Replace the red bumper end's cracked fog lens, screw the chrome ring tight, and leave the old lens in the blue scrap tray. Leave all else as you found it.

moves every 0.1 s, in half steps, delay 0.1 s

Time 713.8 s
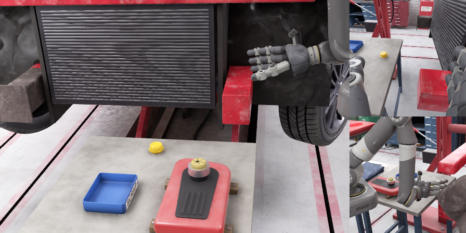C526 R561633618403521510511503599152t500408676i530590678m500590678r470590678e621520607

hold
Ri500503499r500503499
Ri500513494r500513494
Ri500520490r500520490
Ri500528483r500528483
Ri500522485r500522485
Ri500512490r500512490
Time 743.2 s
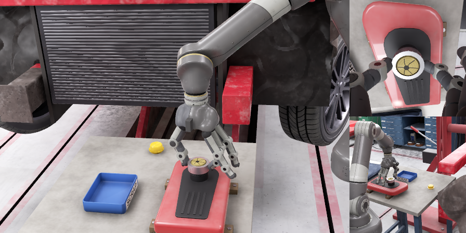C526 R507663520500600500593500463051t500462675i530595676m500537678r470602674e593549540

hold
hold
R502484500
R500464502
R501438504500504500500
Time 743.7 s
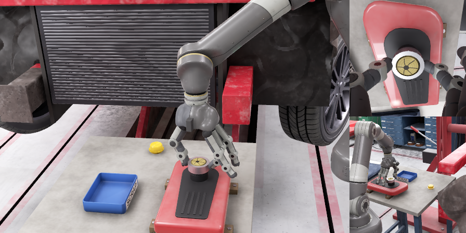C526 R507662520500600500593500464051t500462675i530595676m500537678r470602674e593549540

R498420509500512500500
R494422522500530500500
R491440537500550500500
R490466549500568498500
R488486558500578498500e495502497
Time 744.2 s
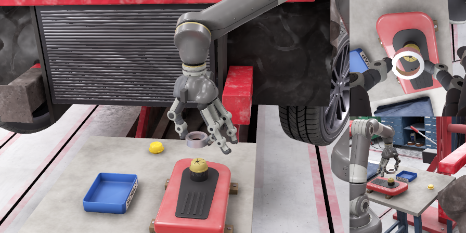C526 R506644525499600500583500444051t500462675i530595676m500537678r470602674e600546541

R487504562502582500500
R486514560502582500500
R487522562500584500500
R487530562500584500500
R488534560500582500500
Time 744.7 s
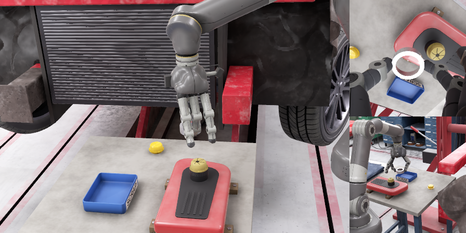C526 R502645541500600500519500402051t500462675i530595676m500537678r470602674e597547542

R486536560500582500500
R487544562502582502500
R487552562502582502500
R488564560500582500500
R488576558500580500500
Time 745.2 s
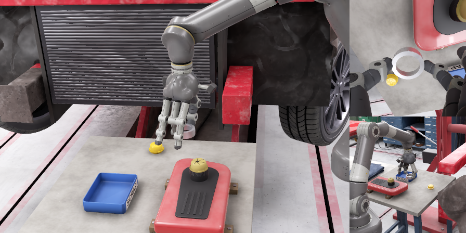C526 R499657558500600500442500418051t500462675i530595676m500537678r470602674e589551543

R490588547500566502500e454532497
R493592534500548502500
R496580519500526502500
R500562508500510502500
R502540500
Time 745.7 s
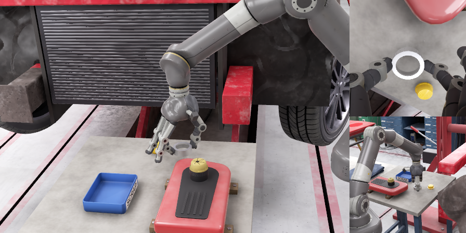C526 R496680570501600500408500460051t500462675i530595676m500537678r470602674e577560544

R502524498
R500510500
hold
R500500500500500500500
hold
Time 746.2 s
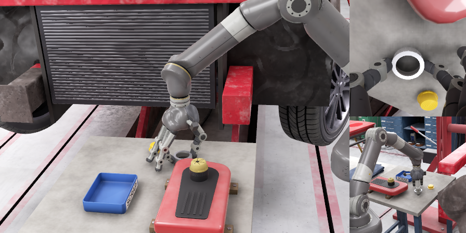C526 R496686570500600500408500461051t500462675i530595676m500537678r470602674e575562545

Rt500518496m500472492r500505497
Rt500506499m500490498r500502499
Rt500499500m500501500r500501500
Rt500498500m500502500r500499500
Rt500497500m500503500
Rt500496500m500503500
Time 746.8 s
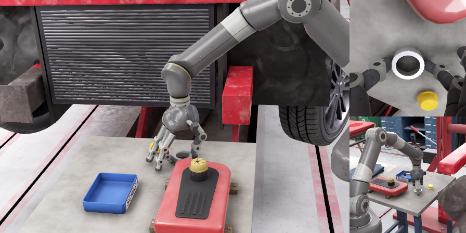C526 R496686570500600500408500461055t500460676i530595676m500539678r470602674e575562545

Rt500494500i500514493m500505500r500510494
Ri500517491m500504500r500516489
Rt500497500i500520488
Ri500516489r500511492
R500496500i500513490r500510492
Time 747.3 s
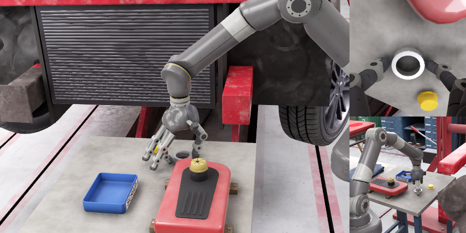C526 R496686570500600500408500461066t500454676i530613666m500544678r470615665e575562545

R500484500
R502468498500502500500i500505496r500505496
R502452491500508502500
R504438483499518506500
R511430465497538513500r500501499
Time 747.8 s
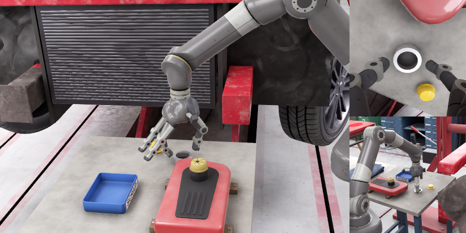C526 R496678569498600500406498466066t500454676i530625657m500544678r470624658e578559544

R517428447494558518500
R521432434490566521500
R520440430488570521500
R518448433486570521500
R519452435482566520500
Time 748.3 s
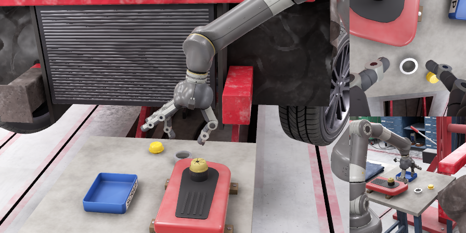C526 R501659553479598498405480523066t500454676i530625657m500544678r470623658e598546537

R518458439479562519500
R516466443479556517500
R515472444479552517500
R513478448479550515500
R512484452477546515500
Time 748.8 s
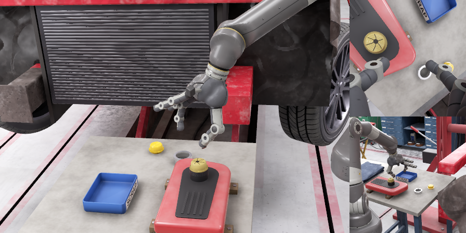C526 R505649536460592497437475573066t500454676i530625657m500544678r470623658e618539535

R513490454477542515500
R513500456476540513500
R514516458476540513500
R510530461478536511500
R508550470481526508500
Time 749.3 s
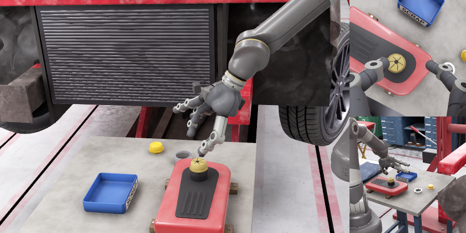C526 R508650524447585496474488596066t500454676i530625657m500544678r470623658e627538537

R506566480487516507500
R502556491495508503500
R502536498
R502518502
hold
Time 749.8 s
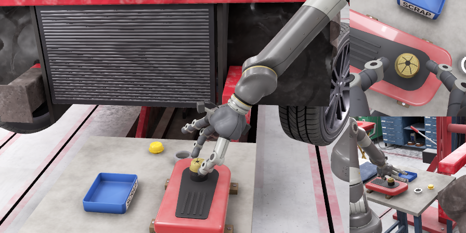C526 R509663520444583496485495599066t500454676i530625657m500544678r470623658e620539532

hold
Rt500501500m500499500
Rt500509500m500491500
Rt500512500m500488500
Rt500512500m500488500
Rt500512500m500488500
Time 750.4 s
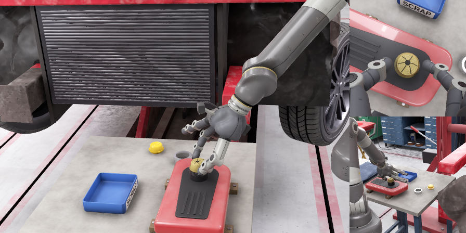C526 R509663520444583496485495599050t500462676i530625657m500536678r470623658e620539532

Rt500503499i500499500m500495499r500501499
Rt500510498i500497503m500485496r500498502
Rt500518494i500494505m500473490r500495504
Rt500523492i500492506m500467487r500492507
R500490500i500490508r500491507
